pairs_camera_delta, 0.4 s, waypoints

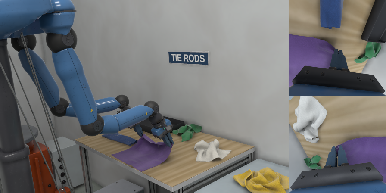R 125 233 1683, 42 79 44, -67 60 -43, 10. L -26 204 1881, 42 79 44, 67 -60 43, 2. Base. Camera 1544, -9 -97 -22

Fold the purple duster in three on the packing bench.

R: position x=+1 y=+23 z=+0 rotation rx=+4.4 ry=+0.9 rz=-6.0 grip=-5 | L: position x=+8 y=+19 z=+12 rotation rx=+4.4 ry=+0.9 rz=-5.9 grip=-2 | base forward=+0 left=+0 turn_left=+0.0
